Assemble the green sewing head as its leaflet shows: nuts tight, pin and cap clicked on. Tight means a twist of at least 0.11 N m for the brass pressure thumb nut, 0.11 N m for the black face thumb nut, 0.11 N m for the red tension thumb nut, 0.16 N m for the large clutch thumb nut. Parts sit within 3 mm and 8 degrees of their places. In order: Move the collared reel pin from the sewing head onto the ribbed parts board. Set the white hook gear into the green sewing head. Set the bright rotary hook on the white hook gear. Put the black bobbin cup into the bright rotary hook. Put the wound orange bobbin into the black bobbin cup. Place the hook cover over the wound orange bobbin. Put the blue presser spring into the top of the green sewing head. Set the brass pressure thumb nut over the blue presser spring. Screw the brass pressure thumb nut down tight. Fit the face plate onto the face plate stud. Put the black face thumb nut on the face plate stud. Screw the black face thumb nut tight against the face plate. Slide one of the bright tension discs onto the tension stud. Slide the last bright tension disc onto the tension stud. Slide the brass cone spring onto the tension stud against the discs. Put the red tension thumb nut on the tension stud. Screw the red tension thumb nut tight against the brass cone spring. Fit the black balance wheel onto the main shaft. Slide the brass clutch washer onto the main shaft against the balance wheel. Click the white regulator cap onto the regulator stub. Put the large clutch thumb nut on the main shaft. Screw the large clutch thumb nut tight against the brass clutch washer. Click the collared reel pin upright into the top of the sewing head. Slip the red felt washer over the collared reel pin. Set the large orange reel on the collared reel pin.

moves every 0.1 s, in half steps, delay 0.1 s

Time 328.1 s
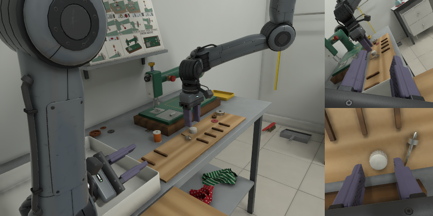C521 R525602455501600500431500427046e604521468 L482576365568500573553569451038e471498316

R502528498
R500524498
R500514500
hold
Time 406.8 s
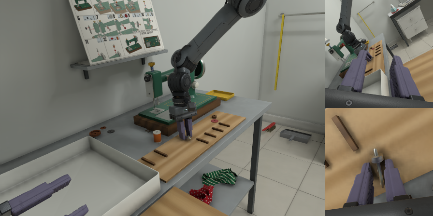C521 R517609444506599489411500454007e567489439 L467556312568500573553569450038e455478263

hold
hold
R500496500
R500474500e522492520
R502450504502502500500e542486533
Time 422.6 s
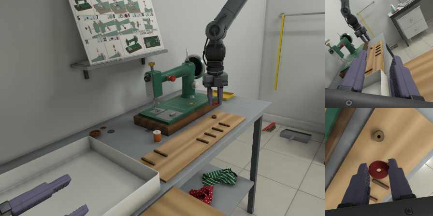C521 R553589478500600500600500504031e594457469 L467556312568500573553569450038e455478263

hold
hold
B501500500
B510501500
B522502500
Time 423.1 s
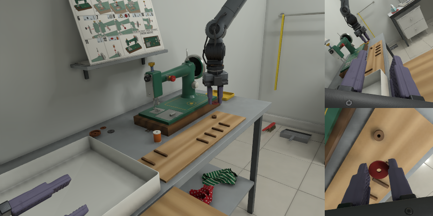C521 R552589478500600500600500504031e594457469 L467556312568500573553569450038e455478263

B530502500
B527502500
hold
hold
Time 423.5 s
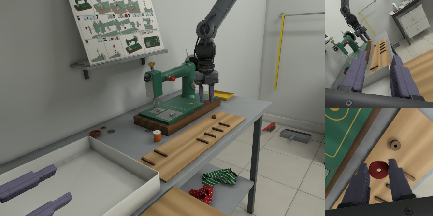C521 R542588486500600500600500504031e585457477 L457555321568500573552569451038e446478271

hold
hold
hold
hold
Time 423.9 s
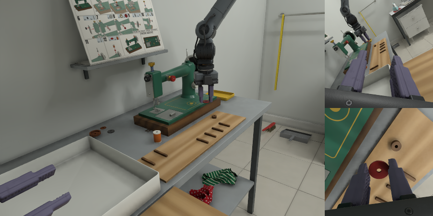C521 R544589485500600500600500504031e586457476 L458556319568500573553569450038e446478270

hold
R496478517500490500500
R492454535500480500500
R490434550500474500500
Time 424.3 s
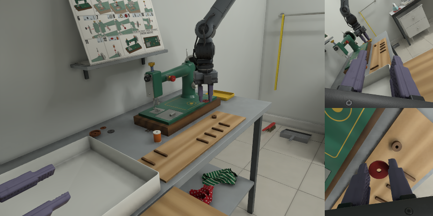C521 R543587486500600500600500507031e586456477 L458556319568500573553569450038e446478270

R488426556500468500500
R487422560500464500500
R487422560500464498500
R487422558500466498500
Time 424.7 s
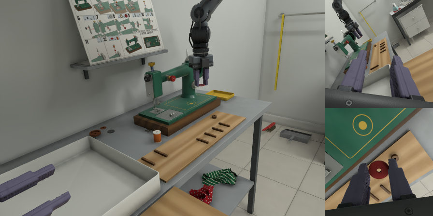C521 R540569500500600501594500534031e588443482 L458556319568500573553569450038e446478270

R487422560500466500500
R487424560498466500500
R485424562498466500500
R485424562500466500500e483460510
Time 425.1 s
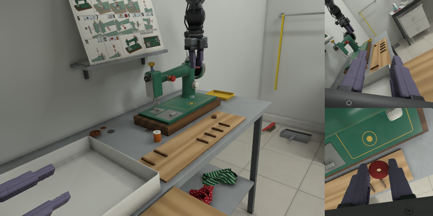C521 R537551513500600500582500557031e587435484 L458556319568500573553569450038e446478270

R485424562500466500500e479458508
R485424564500466498500
R485426564500466498500
R485430560500466500500
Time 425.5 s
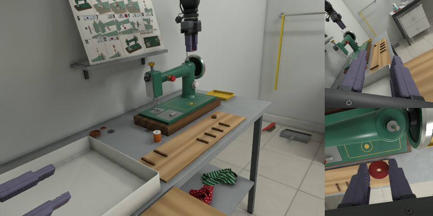C521 R534534527500600500564500577031e581426486 L458556319568500573553569450038e446478270

R488440554500470500500
R492470539500480500500
R495502523502488500500
R499512508
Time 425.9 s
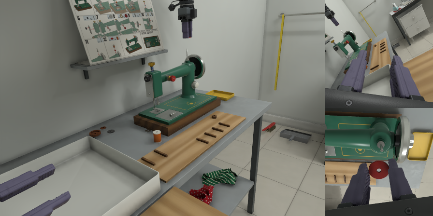C521 R532524538500600500548500588031e574424486 L458556320568500573553569450038e446478270

hold
hold
hold
hold
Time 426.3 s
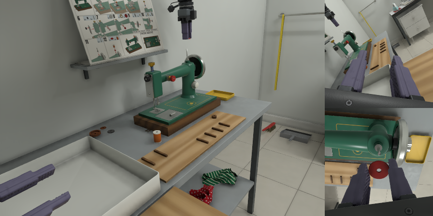C521 R531526538500600500547500588031e574424486 L458556319568500573553569450038e446478270

hold
R500502500
R500502498
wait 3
R496526504494500499500
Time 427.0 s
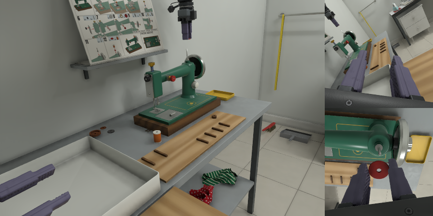C521 R531526538500600500547500588031e574424486 L458556319568500573553569450038e446478270

R495550507490500497500
R494552503494500499500
R500542502
R502530502
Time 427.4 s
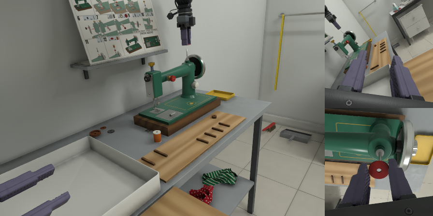C521 R531535539501600495547504588031e564432484 L458556319568500573553569450038e446478270

R500520500
R500514498
hold
hold
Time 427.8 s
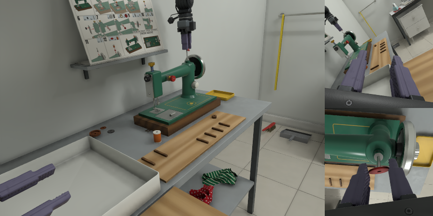C521 R531538539501600496547503588031e563434484 L458556320568500573553569450038e446478270

R500494498
R500480498
R498466502
R500458504
